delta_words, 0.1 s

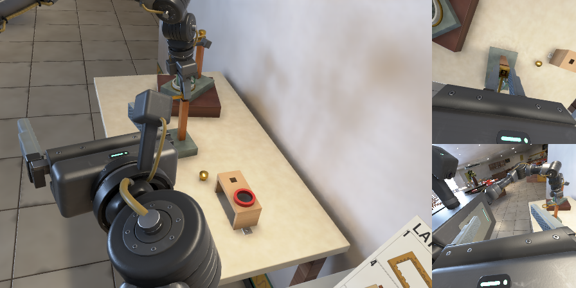R -116 253 346, -53 7 84, 84 5 53, 110. L -18 561 970, 15 98 8, 43 1 -91, 20. Base. Camera 1567, 8 61 79, 99 -13 0

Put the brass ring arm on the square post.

R near 1 L left 1 down 4 near 1 tipaway 0 close 11 B500500500
